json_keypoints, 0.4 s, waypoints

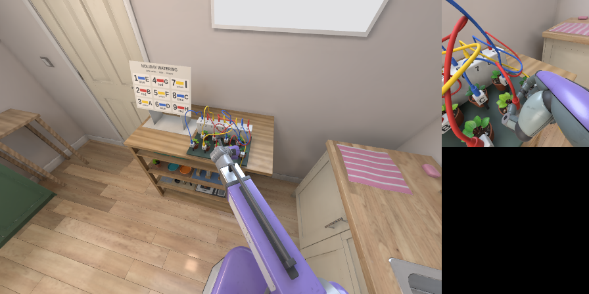R 587 416 994, 46 49 -74, 63 -77 -12, 0, tips 24 35 104, 19 59 102, 7 32 70, -9 29 64, -18 31 56. Base. Head 25 48. Camera 26 206 1678, 61 29 -74, 43 -90 0
{"arm": {"points": [531.2, 357.0, 1081.9, 580.6, 423.9, 994.9, 593.2, 408.6, 992.5], "thumb": [23.5, 35.5, 103.7], "index": [19.5, 58.7, 101.8], "middle": [7.3, 32.4, 69.5], "ring": [-8.5, 28.8, 64.2], "little": [-18.0, 30.6, 56.0]}, "base": [0.0, 0.0, 0.000], "head": [0.443, 0.837]}

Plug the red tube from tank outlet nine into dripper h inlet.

{"arm": {"points": [531.6, 358.3, 1100.0, 580.9, 425.3, 1012.9, 593.8, 409.6, 1010.5], "thumb": [22.3, 31.9, 102.8], "index": [18.4, 60.9, 103.2], "middle": [7.2, 32.4, 69.4], "ring": [-7.5, 28.8, 64.2], "little": [-16.5, 30.6, 56.3]}}
